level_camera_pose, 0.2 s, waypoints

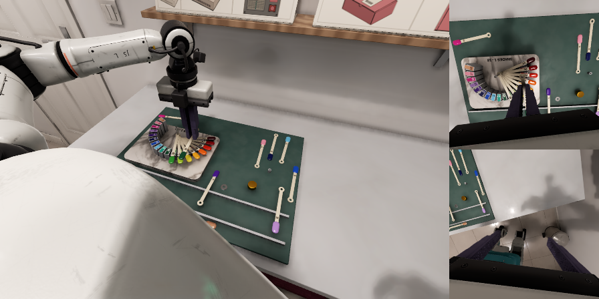R 286 201 1, 0 100 0, 73 0 -69, 128. L -96 397 445, 0 100 0, 97 0 -25, 8. Base. Camera 502, 0 72 69, 100 0 0
R571550250500600500573500431128 L476599361500600500597500475008 B500500500

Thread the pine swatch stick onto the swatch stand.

R572550250500600500573500431128 L463599366500600500597500476000
